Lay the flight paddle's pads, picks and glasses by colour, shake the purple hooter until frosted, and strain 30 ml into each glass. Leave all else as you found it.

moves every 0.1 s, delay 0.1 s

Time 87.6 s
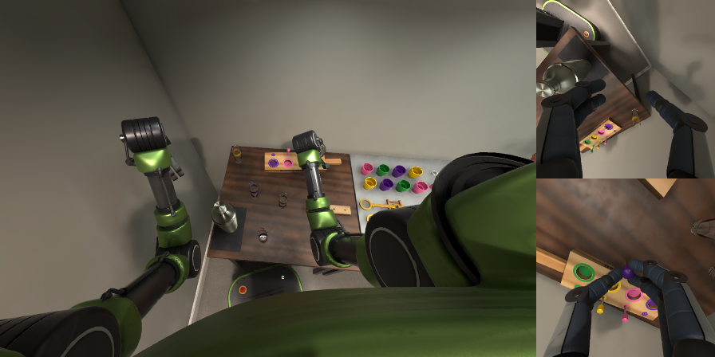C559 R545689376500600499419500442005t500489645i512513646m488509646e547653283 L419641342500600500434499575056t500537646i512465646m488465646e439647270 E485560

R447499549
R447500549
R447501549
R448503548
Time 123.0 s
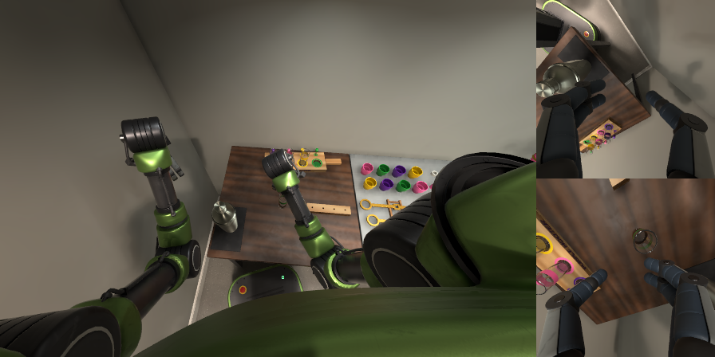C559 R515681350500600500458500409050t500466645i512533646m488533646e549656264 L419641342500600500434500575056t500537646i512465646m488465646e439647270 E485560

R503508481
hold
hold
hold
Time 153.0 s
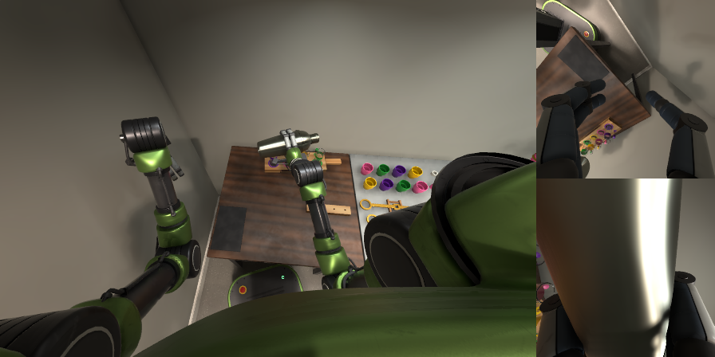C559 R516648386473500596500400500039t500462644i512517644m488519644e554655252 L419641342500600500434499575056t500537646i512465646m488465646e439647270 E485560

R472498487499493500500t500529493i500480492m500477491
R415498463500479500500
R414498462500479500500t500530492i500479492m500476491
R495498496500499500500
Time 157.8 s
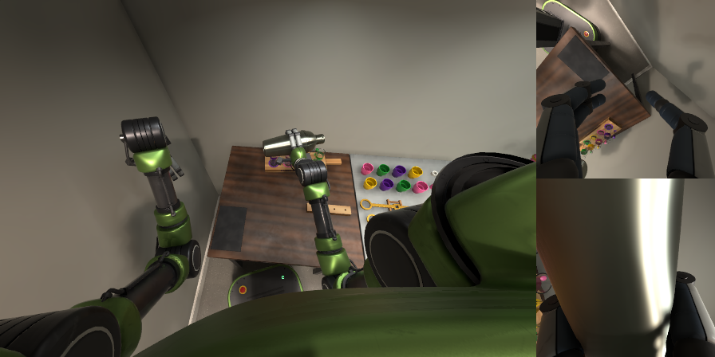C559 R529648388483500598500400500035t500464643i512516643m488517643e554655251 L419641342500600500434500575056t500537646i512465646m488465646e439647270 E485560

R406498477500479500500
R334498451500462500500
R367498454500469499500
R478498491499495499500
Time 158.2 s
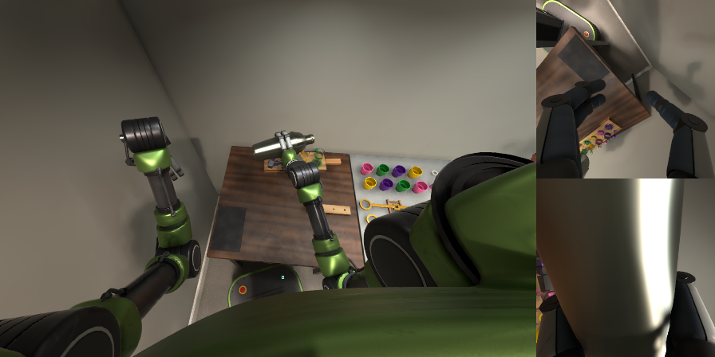C559 R504648381464500593500400500035t500464643i512516643m488517643e554655251 L419641342500600500434499575056t500537646i512465646m488465646e439647270 E485560

R592499529499521500500
R667499543499538500500
R638499528500531500500
R524499503500505500500
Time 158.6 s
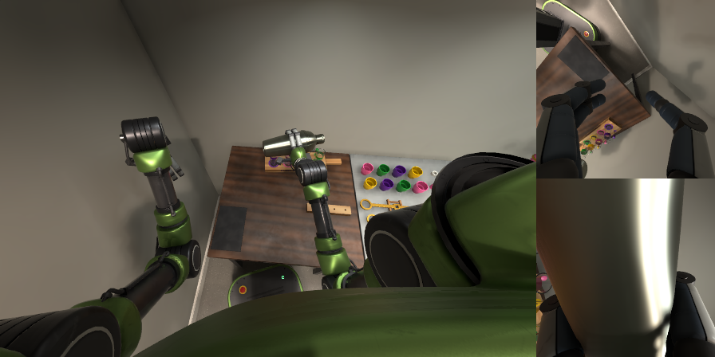C559 R529649388482500598500400500035t500464643i512516643m488517643e553655251 L419641342500600500434500575056t500537646i512465646m488465646e439647270 E485560

R434498488500486500500
R420497486500483500500
R452498491
hold
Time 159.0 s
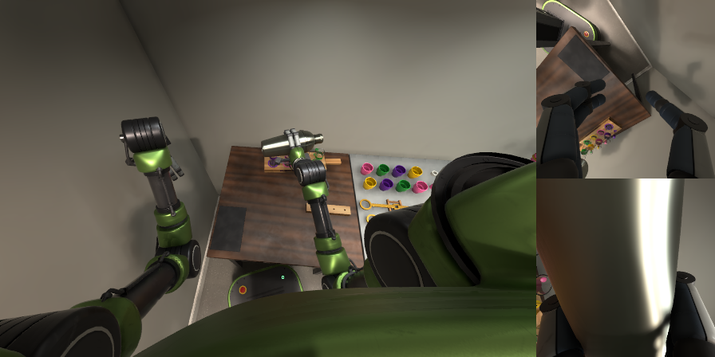C559 R518648386475500597500400500035t500464643i512516643m488517643e553655251 L419641342500600500434499575056t500537646i512465646m488465646e439647270 E485560

hold
hold
hold
hold
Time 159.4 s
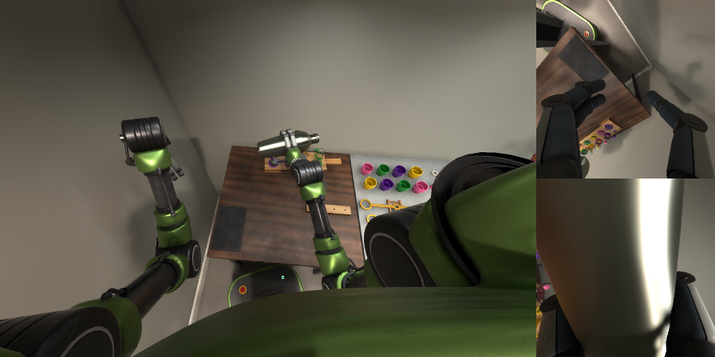C559 R516649386473500596500400500035t500464643i512516643m488517643e553655251 L419640342500600500434499575056t500537646i512465646m488465646e439647270 E485560

R438498473499485500500
R397498455499475500500
R451498477499488500500
R554498517500513499500
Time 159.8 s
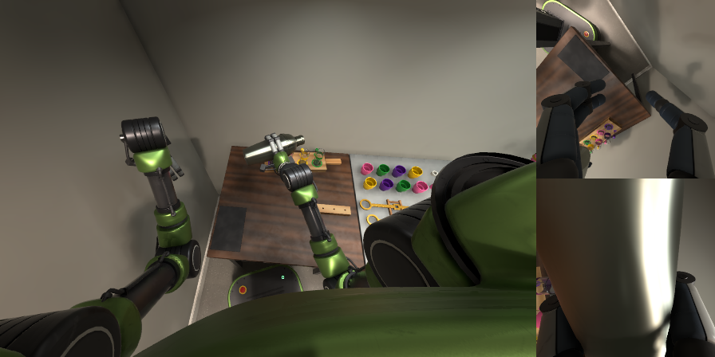C559 R497648378458500591501400500035t500464643i512516643m488517643e555655251 L419641342500600500434499575056t500537646i512465646m488465646e439647270 E485560

R645499541500533499500
R667499537499538500500
R574500514499517500500
R452499489499490500500
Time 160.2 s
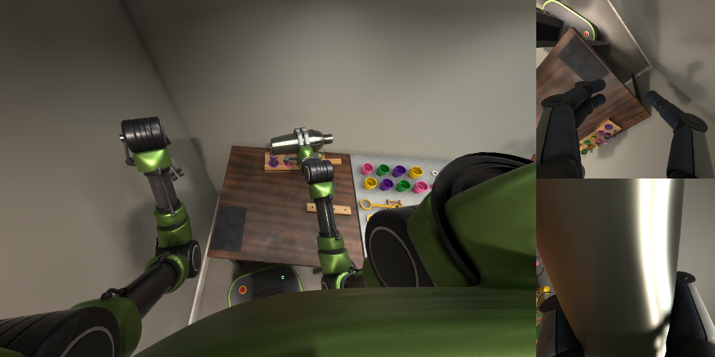C559 R536648389487500599500400500035t500464643i512516643m488517643e553655251 L419641342500600500434500575056t500537646i512465646m488465646e439647270 E485560

R356498461500468500500
R337497446500462500500
R430498474500483500500
R549499516500511499500
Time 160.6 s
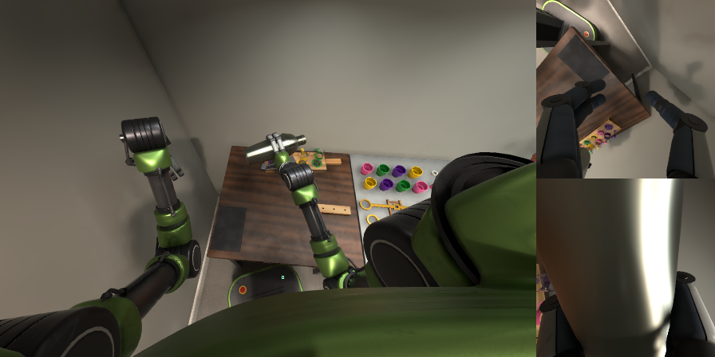C559 R498648378459500591500400500035t500464643i512516643m488517643e555655251 L419641342500600500434499575056t500537646i512465646m488465646e439647270 E485560

R645499540499533500500
R668499537499538500500
R574499513499516500500
R451499489500489500500
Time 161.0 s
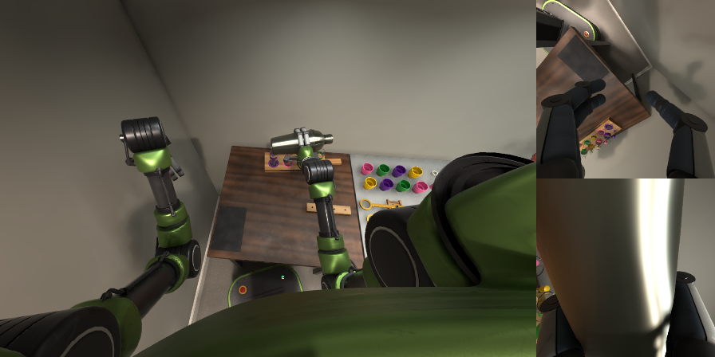C559 R536648389487500599500400500035t500464643i512516643m488517643e552655251 L419641342500600500434499575056t500537646i512465646m488465646e439647270 E485560

R355498461500467500500
R337498446500463500500
R430498474499484500500
R549499516499511500500
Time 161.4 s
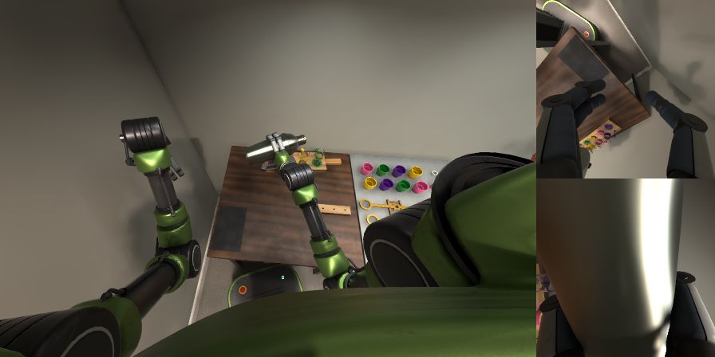C559 R498648378459500591500400500035t500464643i512516643m488517643e555655251 L419641342500600500434500575056t500537646i512465646m488465646e439647270 E485560

R645499540499533500500
R668499537500537500500
R573499513500516500500
R451498489500489500500
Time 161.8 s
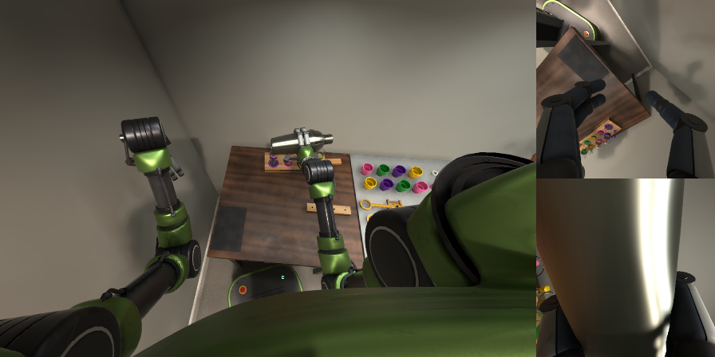C559 R536649389487500599500400500035t500464643i512516643m488517643e552655251 L419641342500600500434499575056t500537646i512465646m488465646e439647270 E485560

R355498461499468500500
R337498446499463499500
R430498474499484499500
R548499516500511500500
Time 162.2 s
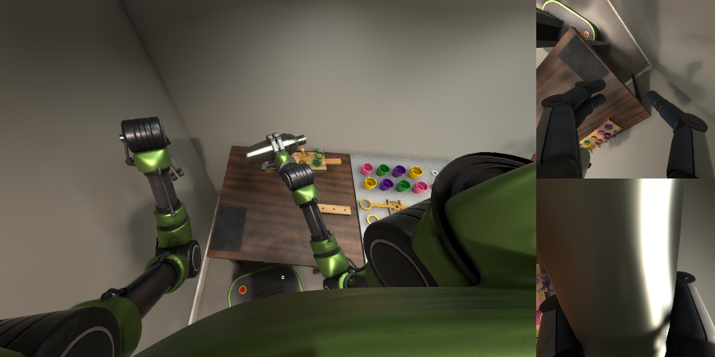C559 R498648378459500591500400500035t500464643i512516643m488517643e555655251 L419641342500600500434500575056t500537646i512465646m488465646e440647270 E485560

R645499540500532500500
R668499537500537500500
R574499513499516500500
R451498489499489500500
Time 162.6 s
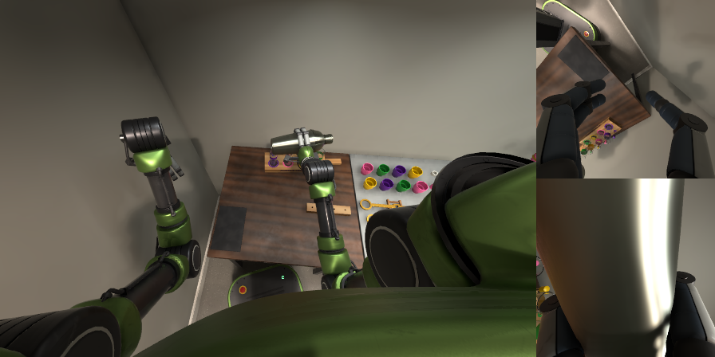C559 R536649389486500599500400500035t500464643i512516643m488517643e552655250 L419640342500600500434499575056t500537646i512465646m488465646e439647270 E485560

R355498461499468500500
R336498446500463500500
R430498474500484500500
R549499516500511500500
